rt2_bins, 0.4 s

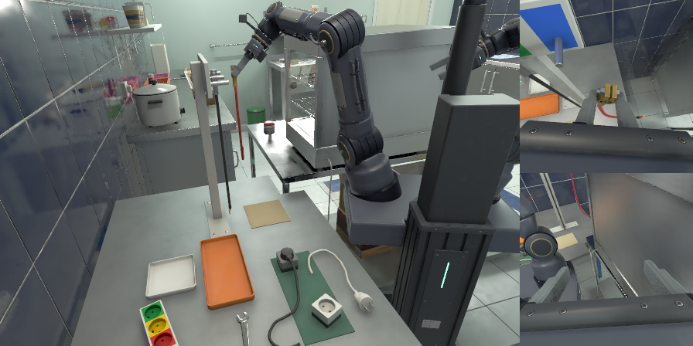R 296 -67 439, 9 87 -49, 100 -6 7, 110. L 191 610 473, -20 66 -72, 98 17 -12, 27. Base. Camera -882 341 650, 87 17 -46, 16 -99 -6

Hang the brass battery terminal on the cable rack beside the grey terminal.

0 127 128 128 128 128 128 0 90 119 141 138 90 163 254 128 128 128
